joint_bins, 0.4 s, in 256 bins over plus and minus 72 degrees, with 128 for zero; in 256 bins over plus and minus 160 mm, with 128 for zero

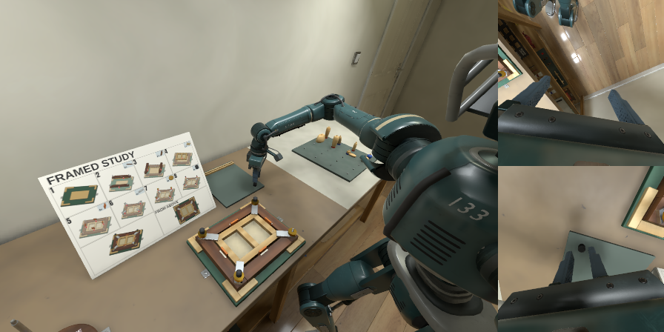R joints 85 81 -101 101 -94 75 -139, 394 -447 857, -1 -1 -100, 34 94 -1, 28. L joints -19 123 28 124 120 -78 44, 348 290 1056, 0 0 -100, 0 100 0, 110. Torso joints 379. Base. Camera 482 296 1432, -6 -82 -57, -100 3 6

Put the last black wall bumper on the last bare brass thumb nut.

127 128 128 128 128 127 128 66 128 128 128 128 128 128 128 255 128 128 128 128
